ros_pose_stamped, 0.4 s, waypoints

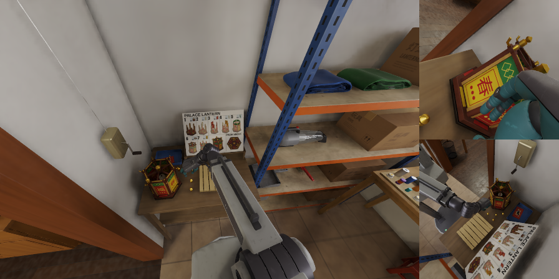R 511 255 136, 18 16 -97, -29 95 10, 28, tips 15 26 122, 24 69 123, 6 70 122, -8 31 78, -18 32 70. Base. Camera 35 166 880, 71 -5 -70, -7 -100 0
pose: {position: {x: 0.5106, y: 0.2555, z: 0.1358}, orientation: {x: -0.140, y: 0.983, z: 0.066, w: 0.102}}
gripper: {position: 0.0285}
thumb: {thumb_x: 0.0149, thumb_y: 0.0258, thumb_z: 0.1223}
index: {index_x: 0.0238, index_y: 0.0690, index_z: 0.1232}
middle: {middle_x: 0.0061, middle_y: 0.0696, middle_z: 0.1224}
ring: {ring_x: -0.0085, ring_y: 0.0314, ring_z: 0.0780}
little: {little_x: -0.0180, little_y: 0.0319, little_z: 0.0700}
base: {forward: 0.0000, left: 0.0000, turn_left: 0.000}

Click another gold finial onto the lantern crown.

pose: {position: {x: 0.4688, y: 0.2502, z: 0.0493}, orientation: {x: -0.176, y: 0.984, z: 0.003, w: 0.000}}
gripper: {position: 0.0290}
index: {index_x: 0.0243, index_y: 0.0689, index_z: 0.1227}
middle: {middle_x: 0.0061, middle_y: 0.0695, middle_z: 0.1224}
ring: {ring_x: -0.0085, ring_y: 0.0312, ring_z: 0.0774}
little: {little_x: -0.0176, little_y: 0.0322, little_z: 0.0708}
base: {forward: 0.0000, left: -0.0001, turn_left: 0.000}
